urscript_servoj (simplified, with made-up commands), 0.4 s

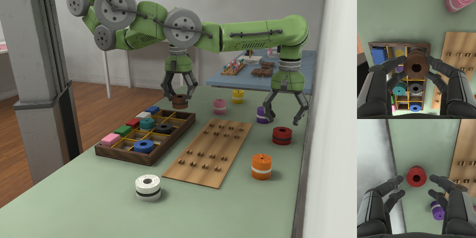R joints 1 29 31 32 144 111 -7, 632 -204 80, 0 1 -100, -87 50 0, 54, tips 18 -35 147, 18 35 147, -18 34 146, -18 -35 147. L joints -39 -36 67 76 51 -137 -120, 334 -4 105, 0 0 -100, 87 -50 0, 40, tips 19 28 146, 18 -28 146, -18 -28 146, -18 28 146. Torso joints 826. Base. Camera 230 -1030 439, 9 92 -38, 99 -11 -3
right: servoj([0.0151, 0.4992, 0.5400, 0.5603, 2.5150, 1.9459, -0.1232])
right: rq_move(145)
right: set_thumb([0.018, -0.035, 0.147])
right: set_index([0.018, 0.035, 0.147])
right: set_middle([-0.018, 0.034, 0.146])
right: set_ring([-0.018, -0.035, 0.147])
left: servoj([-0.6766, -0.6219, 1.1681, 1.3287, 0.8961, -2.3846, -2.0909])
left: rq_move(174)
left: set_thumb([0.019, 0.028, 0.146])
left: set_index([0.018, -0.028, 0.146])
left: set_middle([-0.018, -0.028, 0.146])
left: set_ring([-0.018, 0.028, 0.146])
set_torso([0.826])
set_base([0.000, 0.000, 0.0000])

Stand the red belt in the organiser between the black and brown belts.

right: servoj([0.0130, 0.5322, 0.4375, 0.5478, 2.5663, 1.8265, -0.0626])
right: set_index([0.018, 0.036, 0.147])
right: set_middle([-0.018, 0.035, 0.146])
left: servoj([-0.6823, -0.5888, 1.0755, 1.3328, 0.8288, -2.2861, -2.1524])
left: rq_move(203)
left: set_thumb([0.018, 0.015, 0.142])
left: set_index([0.019, -0.008, 0.140])
left: set_middle([-0.017, -0.008, 0.141])
left: set_ring([-0.017, 0.009, 0.141])
set_base([0.000, 0.000, -0.0001])
